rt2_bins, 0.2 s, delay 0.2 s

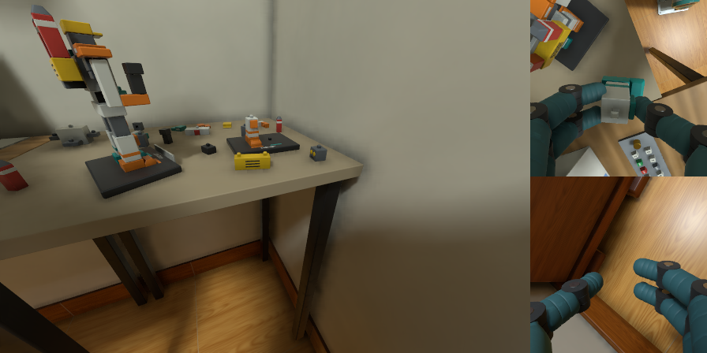R -128 -243 275, -62 -1 -78, 52 74 -42, 25, tips 0 -22 145, 12 21 147, -12 21 147. L 359 276 1009, 2 -2 -100, -99 16 -3, 21, tips 0 19 144, 12 -18 146, -12 -19 146. Base. Head -3 29. Camera 184 -4 918, 87 -4 -49, -4 -100 0

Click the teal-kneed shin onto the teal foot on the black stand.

0 128 128 128 128 128 128 203 128 128 128 128 128 128 128 128 128 138 89 122 129 128 142 244 128 128 128 128 128 128 128 128 128 128 128 128 128 128
